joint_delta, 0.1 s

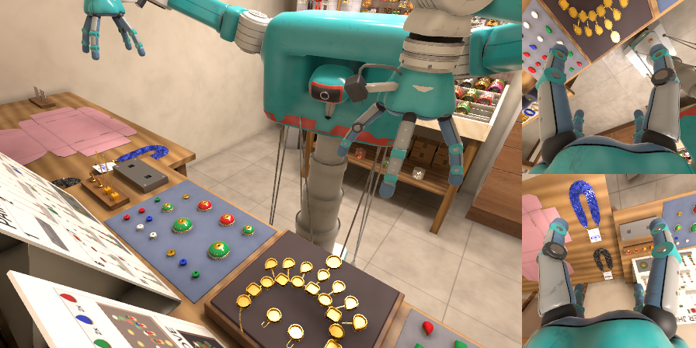R joints 91 102 -69 101 111 -104 1, 373 -487 295, 1 0 -100, 93 36 1, 126, tips 0 -73 123, 72 0 123, 0 72 123, -72 0 123. L joints 97 56 -72 92 -75 97 -32, 485 203 237, 0 0 -100, 0 -100 0, 126, tips 0 73 123, 73 0 123, 0 -73 123, -73 0 123. Torso joints 431. Base. Camera 885 203 431, -75 -39 -53, -48 88 3

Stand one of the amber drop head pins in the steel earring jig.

R500501500501500501500500t500500500i500500500m500500500r500500500 L500499500499500501500500 B506496560
